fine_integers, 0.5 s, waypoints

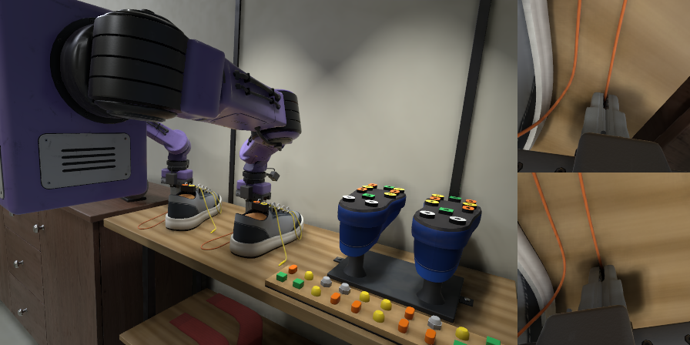R 581 5 812, 0 0 -100, -7 100 0, 4. L 525 295 812, 0 0 -100, -38 92 0, 4. Base. Camera -131 -578 1124, 77 61 -17, 63 -78 5
58146,471,81209,1032,-31353,55,366,52464,29489,81202,6161,-30795,-37,364,0,0,0

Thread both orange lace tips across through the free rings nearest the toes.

58171,-32,86243,-207,-31355,48,0,52662,29047,86226,8679,-30179,-28,0,-1,0,1
